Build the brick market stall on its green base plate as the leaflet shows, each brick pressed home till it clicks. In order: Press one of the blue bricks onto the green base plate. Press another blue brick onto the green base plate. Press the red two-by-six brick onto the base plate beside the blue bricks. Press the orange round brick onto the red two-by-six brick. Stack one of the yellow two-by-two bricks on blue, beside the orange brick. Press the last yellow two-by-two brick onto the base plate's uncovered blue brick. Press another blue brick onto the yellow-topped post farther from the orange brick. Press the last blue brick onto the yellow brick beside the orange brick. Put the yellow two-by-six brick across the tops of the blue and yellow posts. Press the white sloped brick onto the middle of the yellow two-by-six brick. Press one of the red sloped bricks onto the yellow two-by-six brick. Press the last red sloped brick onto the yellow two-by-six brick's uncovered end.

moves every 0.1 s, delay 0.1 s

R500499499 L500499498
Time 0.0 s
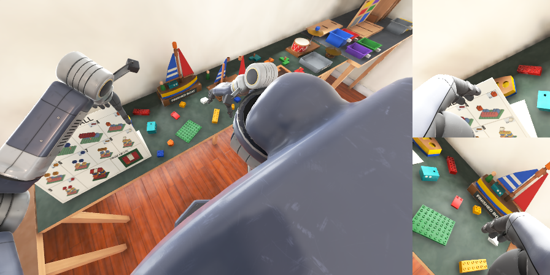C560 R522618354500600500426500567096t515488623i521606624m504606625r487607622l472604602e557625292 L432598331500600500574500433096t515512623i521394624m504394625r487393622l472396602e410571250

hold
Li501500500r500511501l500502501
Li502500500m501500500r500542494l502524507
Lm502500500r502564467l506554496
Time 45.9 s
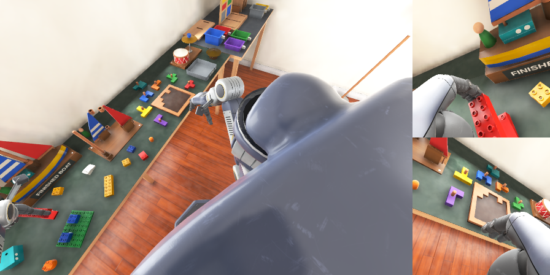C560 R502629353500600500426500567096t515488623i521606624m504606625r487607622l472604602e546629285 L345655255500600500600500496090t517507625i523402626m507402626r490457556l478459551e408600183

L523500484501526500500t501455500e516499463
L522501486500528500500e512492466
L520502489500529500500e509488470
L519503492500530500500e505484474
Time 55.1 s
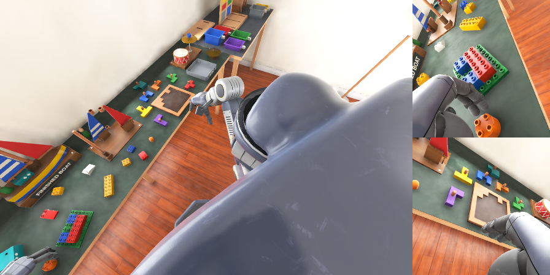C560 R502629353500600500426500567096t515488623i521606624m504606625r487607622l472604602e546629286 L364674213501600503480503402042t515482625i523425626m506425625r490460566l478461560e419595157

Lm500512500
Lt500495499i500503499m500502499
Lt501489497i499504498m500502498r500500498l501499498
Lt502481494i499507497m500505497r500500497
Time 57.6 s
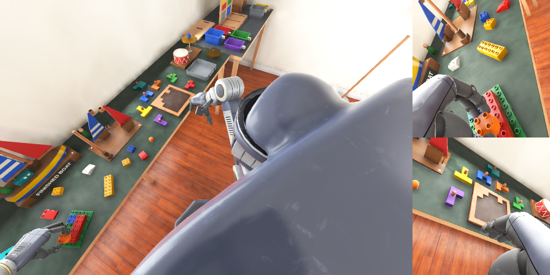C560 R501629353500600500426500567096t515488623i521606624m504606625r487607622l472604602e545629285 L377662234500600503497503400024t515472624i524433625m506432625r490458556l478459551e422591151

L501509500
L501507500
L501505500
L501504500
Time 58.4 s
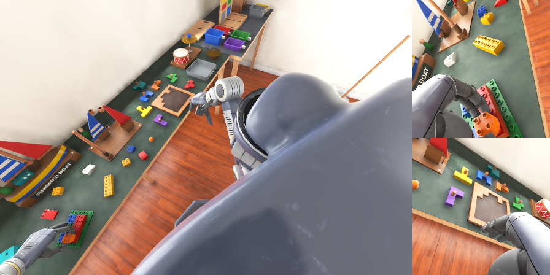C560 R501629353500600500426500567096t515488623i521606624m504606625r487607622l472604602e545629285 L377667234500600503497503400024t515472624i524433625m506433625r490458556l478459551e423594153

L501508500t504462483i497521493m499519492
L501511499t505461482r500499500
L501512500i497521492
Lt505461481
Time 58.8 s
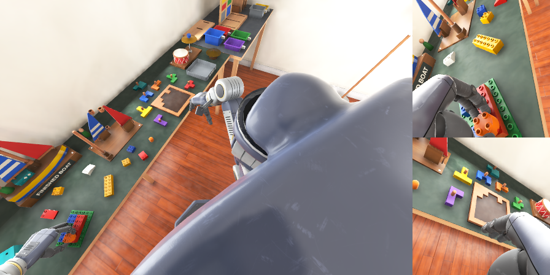C560 R501629353500600500426500567096t515488623i521606624m504606625r487607622l472604602e545629286 L376669234500600504497504400023t515471624i524434625m506433624r490457556l478459551e422595153

L501511500499500500500
Le498501502
L500511499
hold
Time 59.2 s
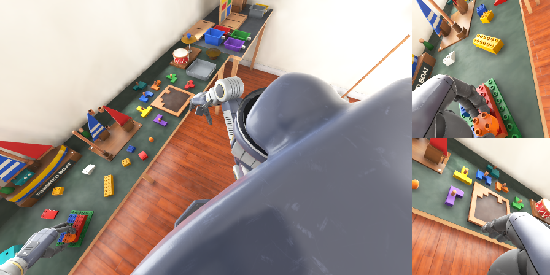C560 R501629353500600500426500567096t515488623i521606624m504606625r487607622l472604602e544629286 L376669235499600504497504400023t515472624i524434625m505434624r490457556l478459551e422595153

L500510499
L500505499
L500500499t503469488i498515495m500514495
L500500500t501489498i499505499m500505499
L501500500t500501500i500499500m500499500
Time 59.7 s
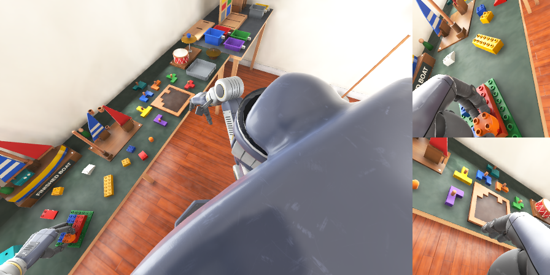C560 R501629353500600500426500567096t515488623i521606624m504606625r487607622l472604602e545629286 L377668234500600503497503400023t515472624i524434625m505433624r490457556l478459551e422594153

L501500499t500502500i500498500m500498500
Lt500502500i500497500m500497500
Lt500503500i500496500m500496500
Lt500509500i500492500m500492500r500502503l500500503
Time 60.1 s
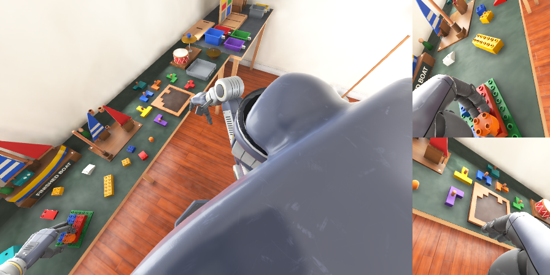C560 R501629353500600500426500567096t515488623i521606624m504606625r487607622l472604602e545629286 L377668234500600503497503400028t515474624i524431625m505431625r490457556l478459551e422594153

Lt500507500i500494500m501493500r500501503l500501503
Li500497500m501497500r500502507l501502506
Lr500501504l500501504
L501498500l500500503
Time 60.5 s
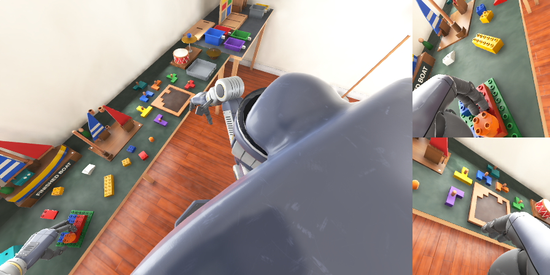C560 R502629353500600500426500567096t515488623i521606624m504606625r487607622l472604602e546629286 L377668234500600503497503400043t515482624i524424625m506424625r490458560l478460554e423594153

L501490500r500500502l500500502
L502482502
L507482515500498500500r500500502
L513487530500496500500r500500502l501500501e487491505
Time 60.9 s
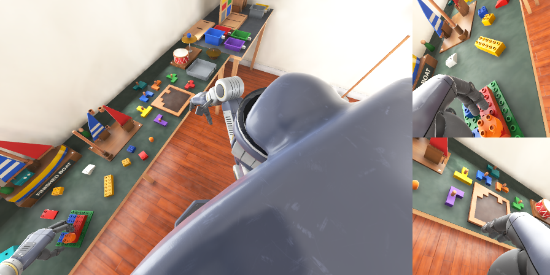C560 R502629353500600500426500567096t515488623i521606624m504606625r487607622l472604602e546629286 L377664235500600503497503400042t515482624i524425625m506425625r490459563l478460558e422592152

L517492541500494500500
L519496547500491500500l500500501
L520497550500489500500r500501501
L521498550501489500500
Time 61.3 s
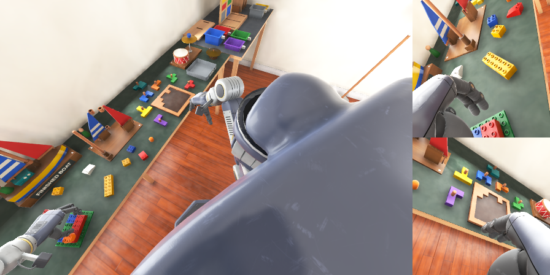C560 R501629353500600500426500567096t515488623i521606624m504606625r487607622l472604602e546629286 L383661251500600502507502400042t515482624i524425625m506425625r490459565l479460559e415590157

L520498549501488500500
L519498549500487500500
L519499549500487500500
L519499549501487501500
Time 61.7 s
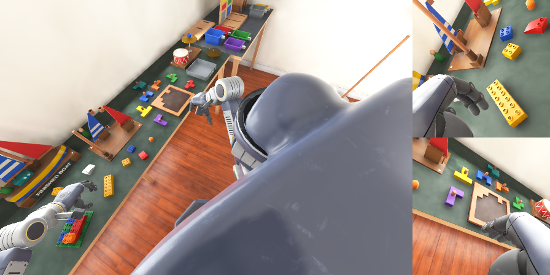C560 R502629353500600500426500567096t515488623i521606624m504606625r487607622l472604602e546629285 L392660274500600502524502403042t515482624i524425625m506425625r490460566l478460559e410596171

L519499549500487501500
L519499549500488500500e503517551
L519499547501489500500e501509549
L518499543501491501500
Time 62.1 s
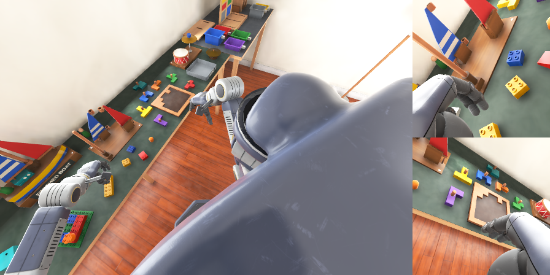C560 R502629353500600500426500567096t515488623i521606624m504606625r487607622l472604602e545629285 L399660293499600502540502408042t515482624i524425625m506425625r490460566l478460559e411607192

L516500537500494501500
L513502529500496500500
L507508516501497500500
L502513504
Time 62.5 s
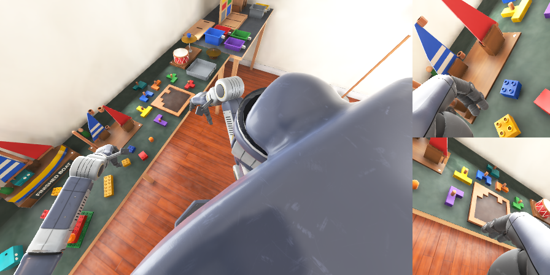C560 R502629353500600500426500567096t515488623i521606624m504606625r487607622l472604602e545629285 L407660312499600502551502414042t515482624i524425625m506425625r490460566l478460559e412608210

L501509499
hold
L500500499
hold
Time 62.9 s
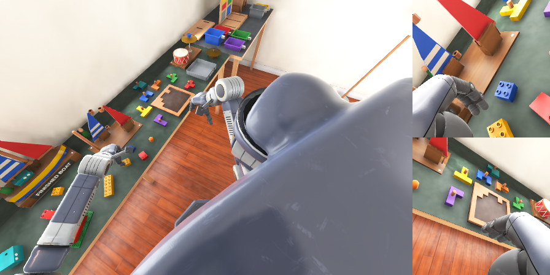C560 R502629353500600500426500567096t515488623i521606624m504606625r487607622l472604602e545629285 L407664314499600503552503415042t515482624i524425625m506425625r490460566l478460559e414609211

L501501499
L500508498
L499515498e502501501
L500519498e502501502
L500518499e504503502
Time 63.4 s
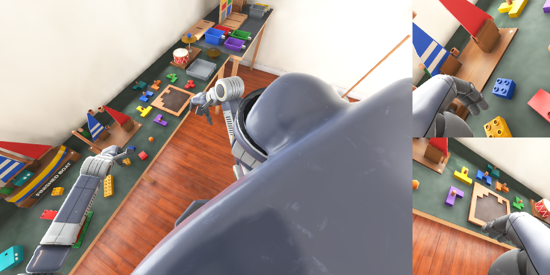C560 R502629353500600500426500567096t515488623i521606624m504606625r487607622l472604602e545629285 L407668314499600503552503415042t515482624i524425625m506425625r490460566l478460559e414610211

L500513499
L500508499
hold
hold
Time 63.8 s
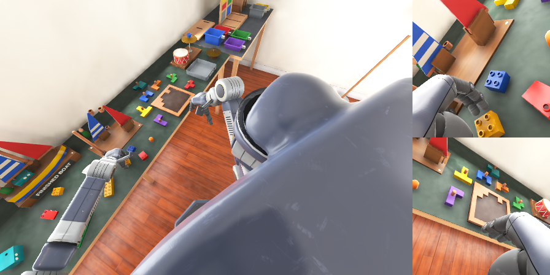C560 R502629353500600500426500567096t515488623i521606624m504606625r487607622l472604602e545629285 L407674314499600503552503415042t515482624i524425625m506425625r490460566l478460559e416611211

hold
Lt500492500i500508500m500507500
Lt500488500i500511500m500511500
Li500512500m500511500
Lt501497500i500501500m500501500
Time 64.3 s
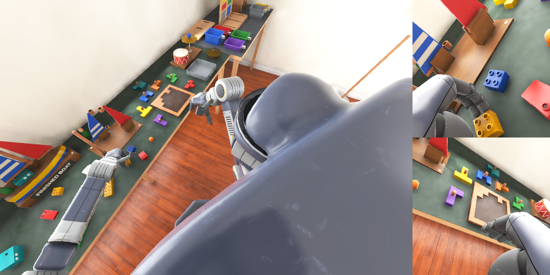C560 R502629353500600500426500567096t515488623i521606624m504606625r487607622l472604602e545629285 L407674314499600503552503415031t515476624i524431625m506430625r490460566l478460559e416611211

Lt502482495i498507498m499506497r500499498l501500499
Lt504467487i497514495m499512494r500500497l501500497
Lt505461482i497519493m499517492
Lt504464484i498520493r500500497
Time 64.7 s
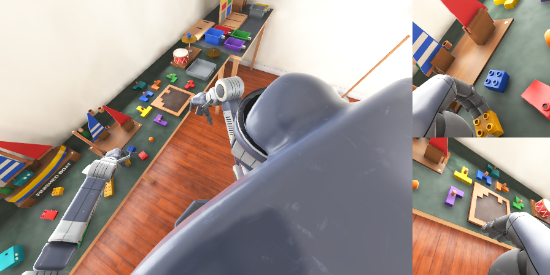C560 R502629353500600500426500567096t515488623i521606624m504606625r487607622l472604602e545629285 L407674314499600503552503415026t515473624i523432626m506432625r490460564l479460558e416611211

L501494499t504462483i498523492m499520492r500500497l501500498
L501485499t504463483l501500498
L496479492500501500500r500500497l500500498
L489480478500503500500l500500498
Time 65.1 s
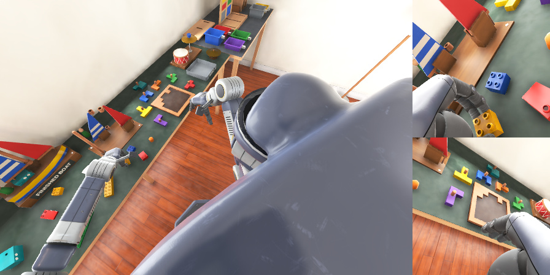C560 R502629353500600500426500567096t515488623i521606624m504606625r487607622l472604602e545629285 L407671314499600503552503414025t515472624i524432625m505432625r490460561l479460555e416611211

L482483465500506500500e490494464
L479485456500508500500t504462482r500499497l500499498e489490456
L477487452500510500500e490486452
L477490451500511500500e491481453
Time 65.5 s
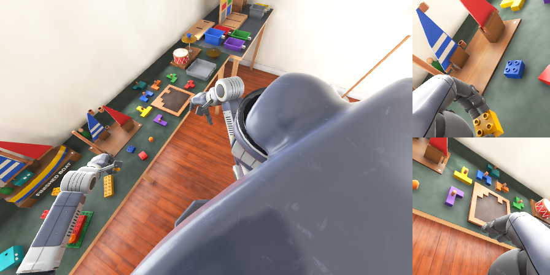C560 R502629353500600500426500567096t515488623i521606624m504606625r487607622l472604602e545629285 L400664300498600503545503411025t515473624i524432625m505433625r490460559l479460553e412608196

L477492451499512500500
L478493451499513499500r499499499l500499499
L477494451500513499500
L477495451500512500500
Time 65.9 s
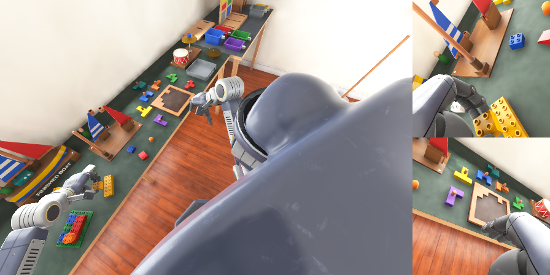C560 R502629353500600500426500567096t515488623i521606624m504606625r487607622l472604602e545629285 L390660279499600503528503404025t515473624i524432625m505432625r490459557l479459552e409598175

L477497451500512500500t504462483r500498499
L477497451500512500500
L477498452499511500500
L479498455499510499500
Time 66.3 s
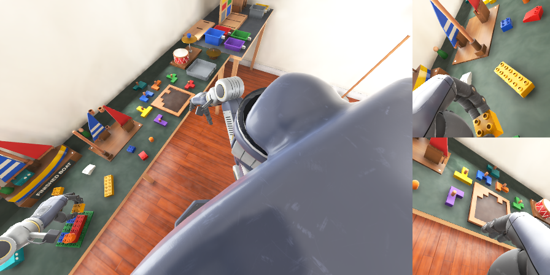C560 R502629353500600500426500567096t515488623i521606624m504606625r487607622l472604602e545629285 L380659257499600503510503401025t515473624i524433625m505432625r490457556l478458551e412589161

L481499460500509499500e509499489
L483499465500507500500e506499492
L487502474500504501500e504501496
L494508486500502500500
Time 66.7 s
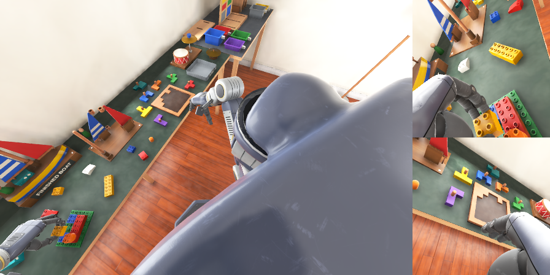C560 R502629353500600500426500567096t515488623i521606624m504606625r487607622l472604602e546629285 L371658239501600503498503400025t515473624i524433625m505432625r490457556l478458551e416589155

L498508495
L500504499
hold
hold
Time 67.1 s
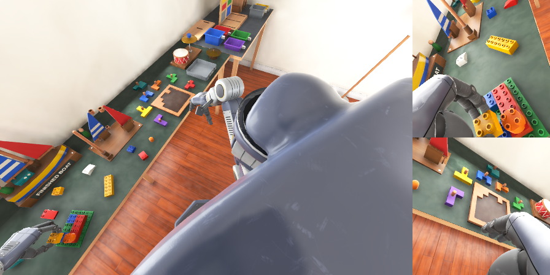C560 R502629353500600500426500567096t515488623i521606624m504606625r487607622l472604602e546629285 L369661235501600503496504400025t515473624i524433625m505432625r490457556l478458551e417591155

hold
L499502499
L498504499500501499500
L499508500
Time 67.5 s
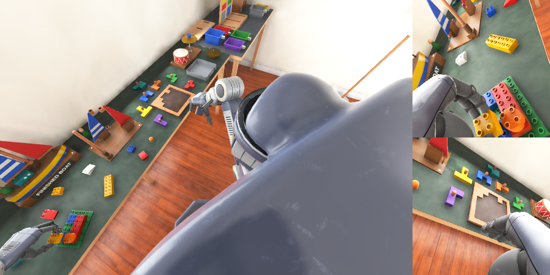C560 R501629353500600500426500567096t515488623i521606624m504606625r487607622l472604602e545629285 L369662235501600503496503400025t515473624i524433625m505432625r490457556l478458551e417591155

L501510500t503462483
L503509500
L502506499
L502505499
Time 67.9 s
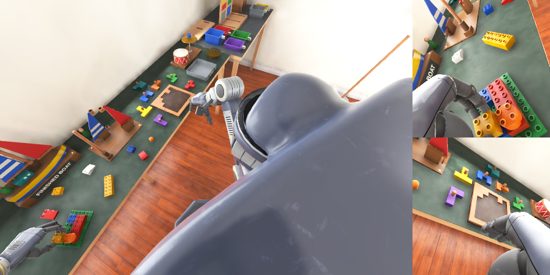C560 R502629353500600500426500567096t515488623i521606624m504606625r487607622l472604602e546629285 L369666235502600503495503400025t514473624i524433625m505432625r490457556l478458551e417593157

L501504500
L501502500
hold
hold
L501504500
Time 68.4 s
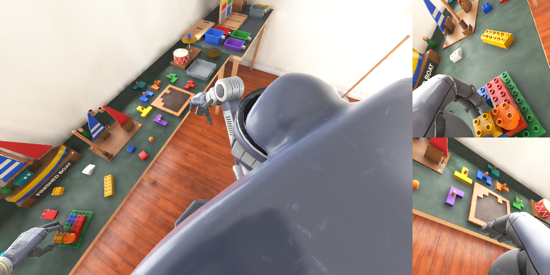C560 R501629353500600500426500567096t515488623i521606624m504606625r487607622l472604602e545629285 L369667235502600503495503400025t513473624i524433625m505432625r490457556l478458551e417594158

L501508500
L501511499
L501512500499500500500e498502504
L501512499t506461482i497521493
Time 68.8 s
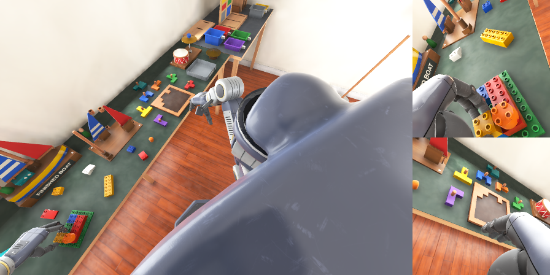C560 R501629353500600500426500567096t515488623i521606624m504606625r487607622l472604602e545629285 L369668235502600504495504400025t513473624i524433625m505432625r490457556l478458551e417595159

L501512499
hold
hold
L501505499
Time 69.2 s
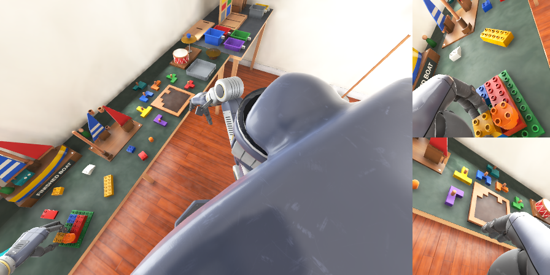C560 R501629353500600500426500567096t515488623i521606624m504606625r487607622l472604602e544629286 L368669235501600503495503400025t513473624i523433625m505433624r490457556l478458551e416594159

L501500499t505469488i499516495m500514494
L500500499t501489498i500506499m500505499
L501500499t500501500i500499500m500499500
Lt499502500i499498500m500498500
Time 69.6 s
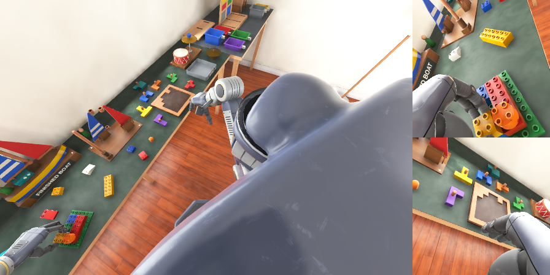C560 R501629353500600500426500567096t515488623i521606624m504606625r487607622l472604602e546629285 L369668235502600503495503400027t514474624i523433625m505432625r490457556l478458551e417594158

Lt500503500i499497500m500497500
Lt500504500i500496500m500497500
Lt501508500i501492500m500492500r500502504l501502502
Lt501506500i501495500m501494500l500502505
